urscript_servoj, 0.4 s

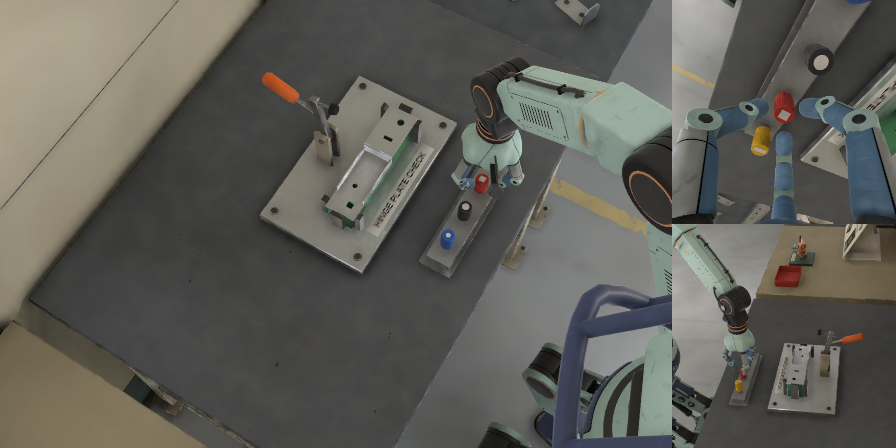R joints 21 11 111 6 48 -29, 389 -151 83, 0 0 -100, 100 9 0, 35, tips 0 -25 147, 22 13 147, -22 13 147. Torso joints 158. Base. Camera 157 486 1314, 28 -31 -91, -80 -59 -4
servoj([0.3680, 0.1890, 1.9342, 0.0980, 0.8393, -0.5126])
rq_move(193)
set_thumb([0.000, -0.025, 0.147])
set_index([0.022, 0.013, 0.147])
set_middle([-0.022, 0.013, 0.147])
set_torso([0.158])
set_base([0.000, 0.000, 0.0000])

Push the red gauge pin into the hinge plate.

servoj([0.3642, 0.2127, 1.9528, 0.1016, 0.7959, -0.5209])
rq_move(220)
set_thumb([0.000, -0.020, 0.145])
set_index([0.016, 0.009, 0.145])
set_middle([-0.016, 0.009, 0.145])
